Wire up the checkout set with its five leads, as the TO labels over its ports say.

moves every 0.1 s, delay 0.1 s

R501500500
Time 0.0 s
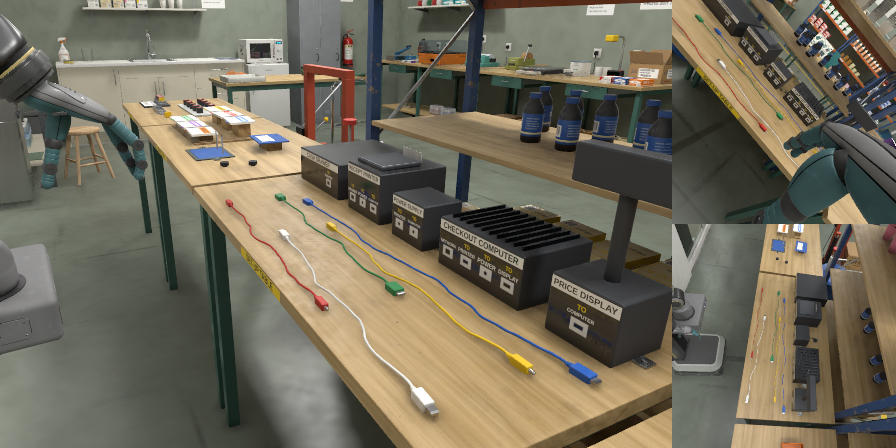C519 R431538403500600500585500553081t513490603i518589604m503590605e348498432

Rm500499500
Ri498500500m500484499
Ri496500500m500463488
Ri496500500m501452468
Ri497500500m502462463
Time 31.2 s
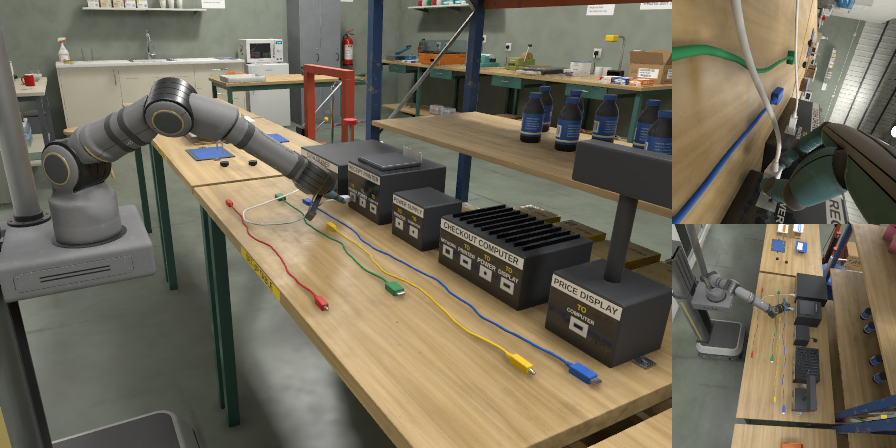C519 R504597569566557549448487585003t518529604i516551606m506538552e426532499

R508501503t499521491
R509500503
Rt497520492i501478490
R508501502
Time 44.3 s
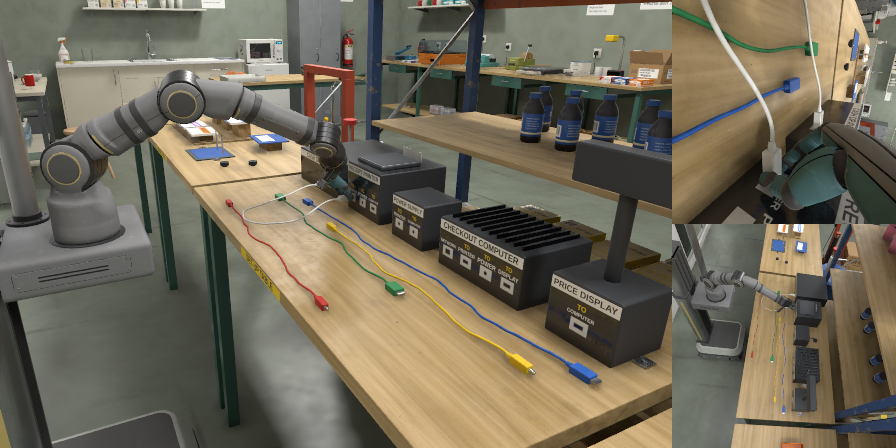C519 R509597573564573524447519583002t523531603i513553605m505538553e426528518

R499500501t499499500i499502500
Rt499498500i499503500
R497500499502501500500t496492501i500507500m500499503
R495501497505501500500t492490501i500508500m500498504
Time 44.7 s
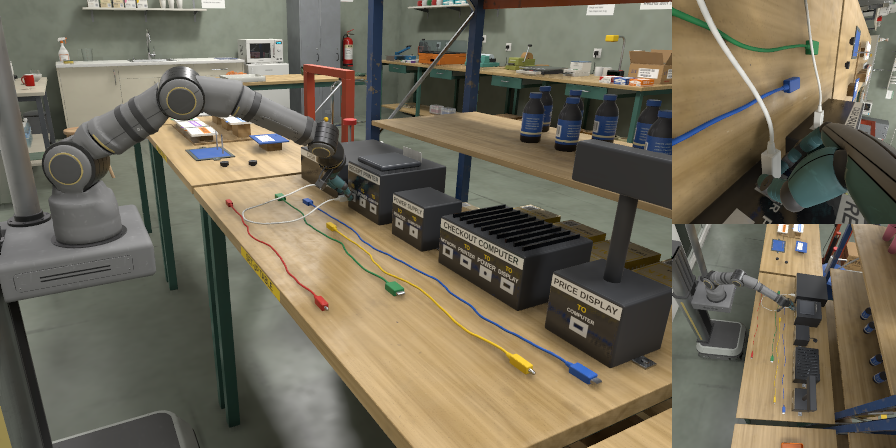C519 R509597573565573523448519583006t522528603i513555605m505538553e425527518

R491501494509501499500t490490501i500506500m500499507
R489502493512501499500t493495500i500501500m500499506
R487502492514501499500t497499500i500498500m500501505
R487503492515501498500
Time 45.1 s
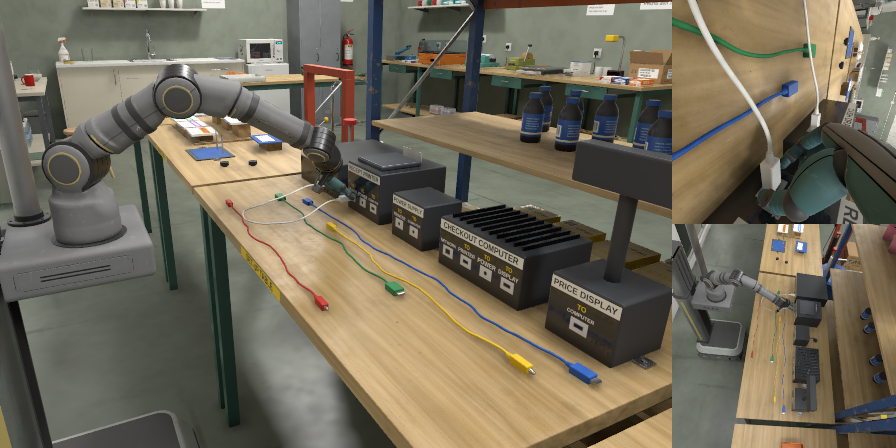C519 R506597572565570529449512585018t513519604i513561605m505536560e424526512

R488503492514501498500
R489502493512501498500m500500501
R491501494510501499500
R493501496507500499500
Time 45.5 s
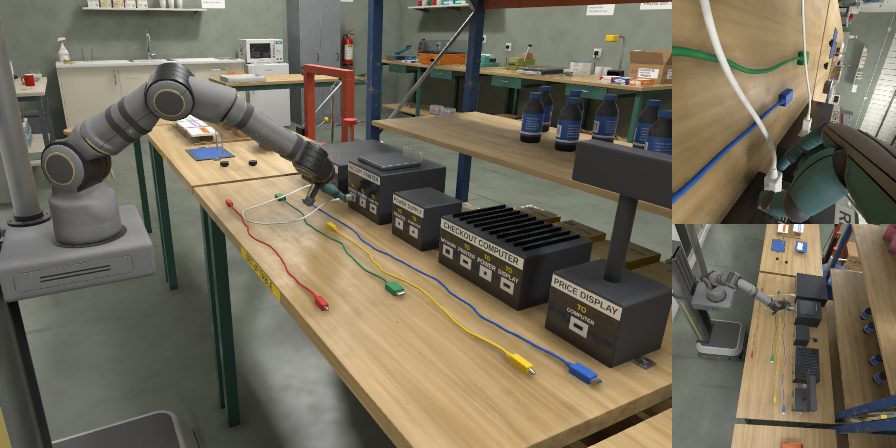C519 R503598570567564537450501587016t513519604i513560605m505537562e424525505

R495501498
hold
hold
hold
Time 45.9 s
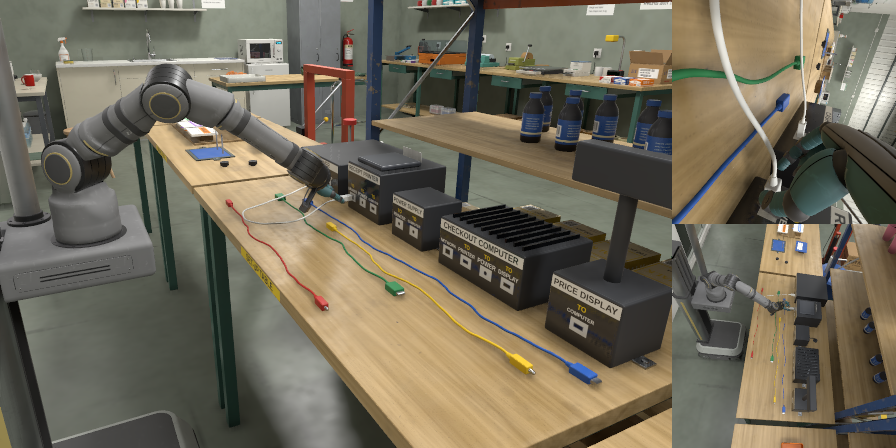C519 R501598569567562540450497587016t513519604i513560605m505536562e423526502

hold
R500500498501500500500t500504500i500496500
R501500498
Ri500496500
R501500499t500503500i500496500
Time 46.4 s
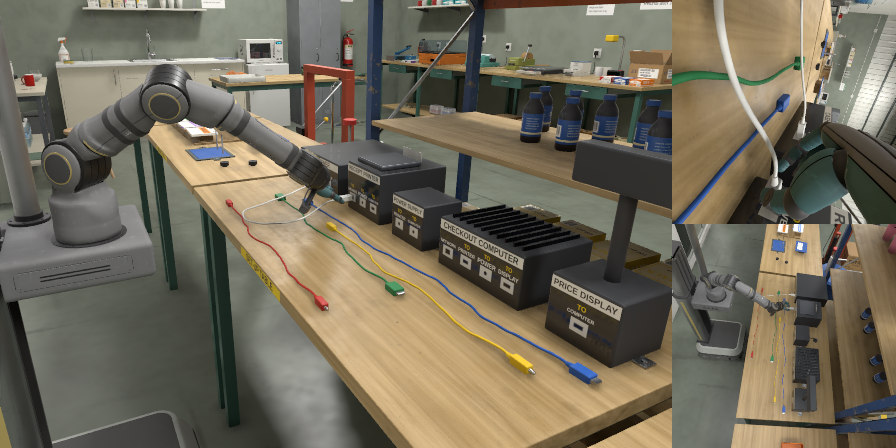C519 R501598569567562541450497587011t513523604i513556605m505536562e423526502

Rt500503500i500496500
Ri500496500
Rt499503500i500496500
Rt499503500i500496500
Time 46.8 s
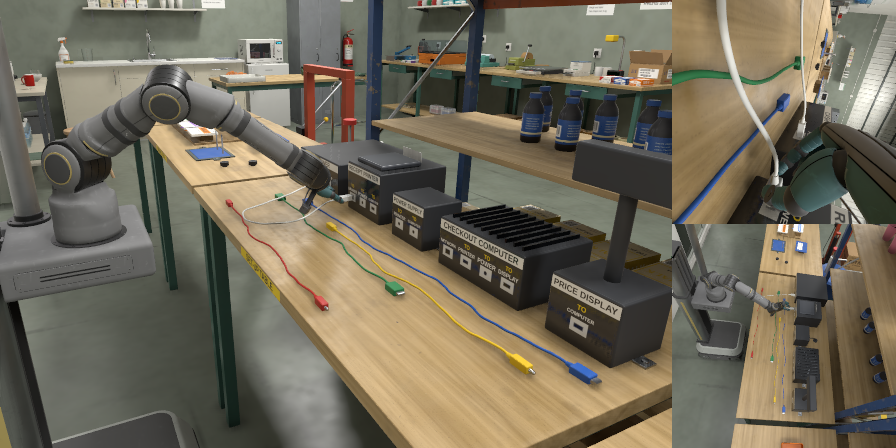C519 R502598569567561541450497587006t513525604i513552605m505536562e424526502

Ri500495500
Rt500503500i500500499
Rt501505499i501494498
Rt501506498i501494497m500500498
Ri501493498m500500497
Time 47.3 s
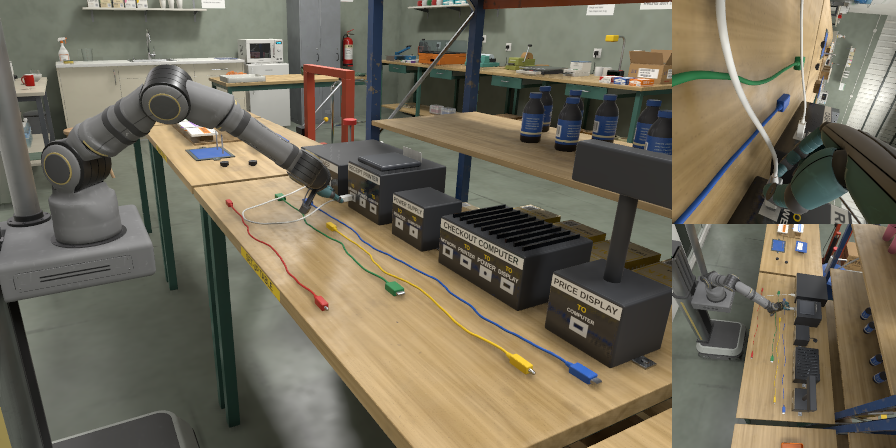C519 R501598569567562541450497587003t513528604i513549605m505537562e423526502

hold
Rt500504499i501495499m500500497
Rt500505499i501494499
Rt500506499i501493498m500500498
R502500501t499508498i501492497
R503500501t500509497i502490496m500500499
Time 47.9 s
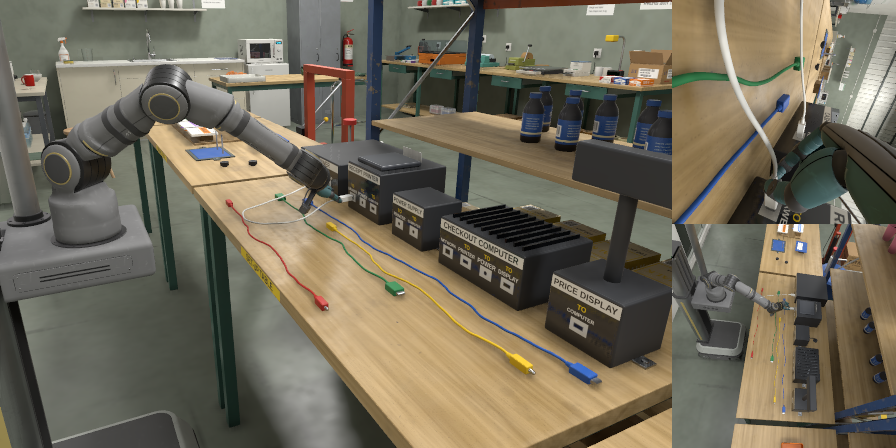C519 R501598569567562541450497587000t514531604i514546605m505537557e423526502

R504499502t500510497i502489496m500500499
R506499502t500511496i502488495
R508500502t500512496i502487495m500500499
R510500503t500513495i502486494m500500499
R511501503t499514494i502485493m500500498
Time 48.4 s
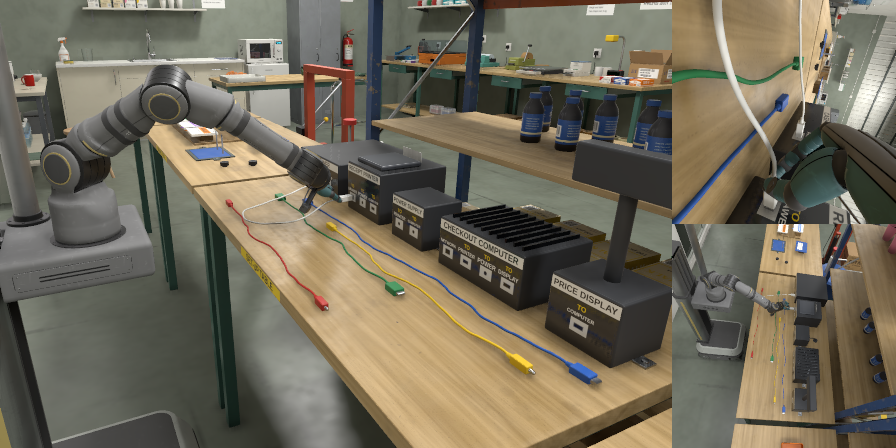C519 R502598569567562541450496586000t517531603i516546605m505537556e424527503

R512501504t498515494i501484492
R513501504t498516494i501483492
R514501505t499517493i502482491m500501499
R511501504t500518493i503480491
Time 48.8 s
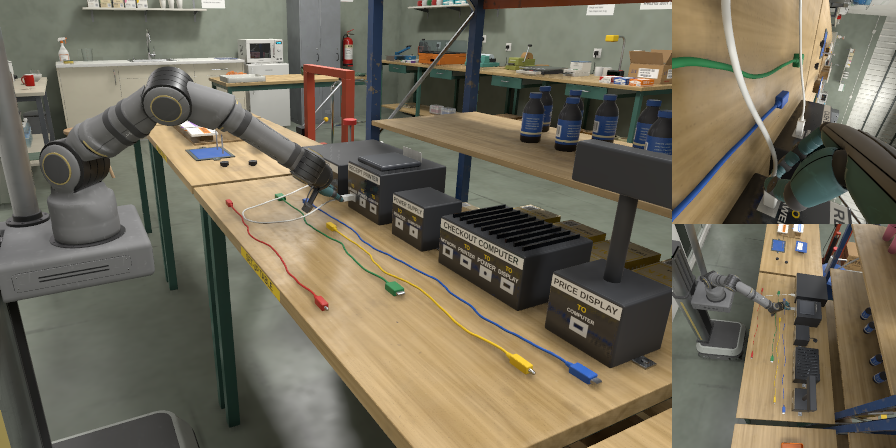C519 R503598569567562542450496586000t516532603i515546605m505537555e425527503

Rt500519492i503479490m500501499
hold
Rt500520491i504478489m500500499
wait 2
R505501501t500517493i503481491
R499500499t499505498i501494497m500499503
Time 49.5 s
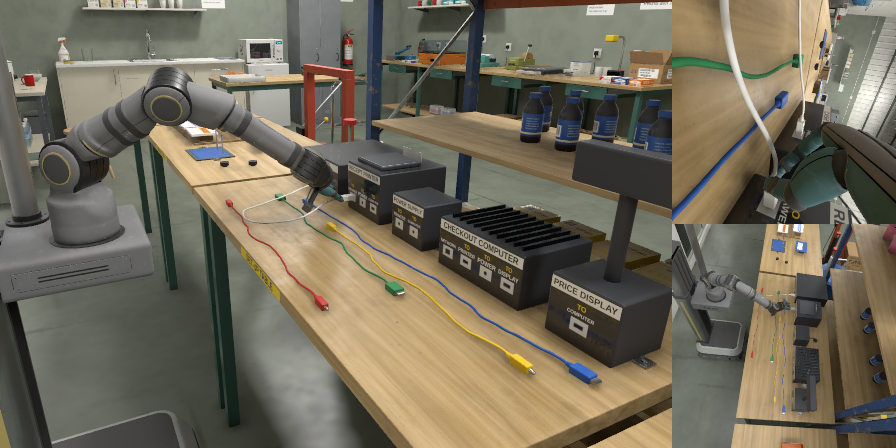C519 R503597569566562542449496586000t515532603i514546605m505538553e425527504

R498500498t498491501i499510500m500499507
Rt497485501i498515500m500499508
Rt497483501i498517500
Rt498489500i499511500
